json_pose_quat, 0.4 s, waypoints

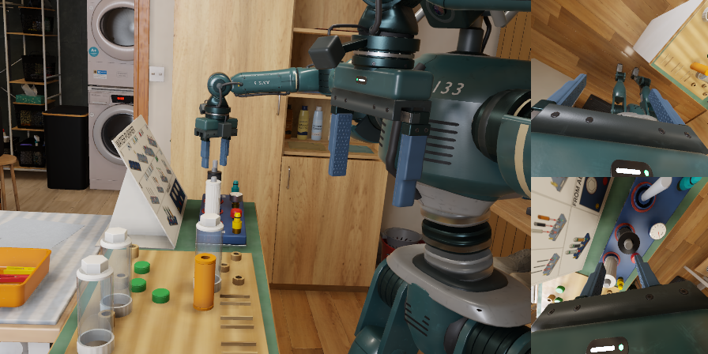R 222 -641 184, 1 -1 -100, -95 -32 -1, 52. L 362 207 375, 0 0 -100, 0 -100 0, 110. Base. Camera 713 658 515, -43 -87 -25, -90 43 7
{"right": {"position": [0.222, -0.641, 0.184], "rotation": [0.002, -0.812, 0.584, -0.008], "gripper": 0.052}, "left": {"position": [0.362, 0.207, 0.375], "rotation": [0.000, -1.000, -0.001, 0.000], "gripper": 0.110}, "base": [0.000, 0.000, 0.000]}

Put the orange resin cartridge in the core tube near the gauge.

{"right": {"position": [0.282, -0.492, 0.203], "rotation": [0.002, -0.811, 0.585, -0.004]}, "left": {"position": [0.362, 0.207, 0.374]}}
